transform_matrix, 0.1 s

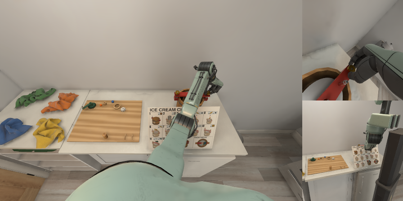R 465 -662 206, 0 0 -100, -17 -99 0, 22, tips 16 35 148, 31 75 149, 8 77 150, -13 52 68. Base. Head -25 49. Camera 102 -34 791, 60 -28 -75, -43 -90 0
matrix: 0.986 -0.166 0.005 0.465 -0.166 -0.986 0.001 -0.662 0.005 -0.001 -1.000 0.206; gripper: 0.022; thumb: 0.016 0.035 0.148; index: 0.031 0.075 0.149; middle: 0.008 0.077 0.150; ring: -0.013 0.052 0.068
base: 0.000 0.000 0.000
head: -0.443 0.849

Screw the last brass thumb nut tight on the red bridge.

matrix: 0.984 -0.177 0.005 0.465 -0.177 -0.984 0.001 -0.662 0.005 -0.001 -1.000 0.208; gripper: 0.009; thumb: 0.016 0.034 0.148; index: 0.031 0.076 0.149; middle: 0.008 0.078 0.150; ring: -0.013 0.051 0.068
head: -0.442 0.849
